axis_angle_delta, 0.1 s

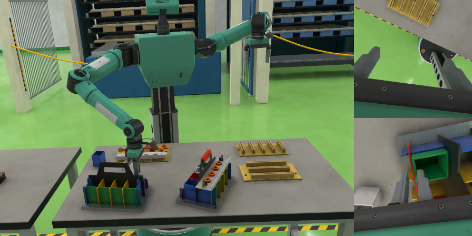R 638 -277 104, 2 -1 -100, 92 -38 2, 15. L 378 438 500, 0 0 -100, 0 -100 0, 110. Base. Camera 1919 -369 815, -92 21 -34, 24 97 -5

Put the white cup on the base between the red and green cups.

right position: -2.8 -0.1 2.0; rotation: -0.01 0.13 -0.99 2.5
left position: 0.0 0.0 0.0
base: 0.0 0.0 0.0
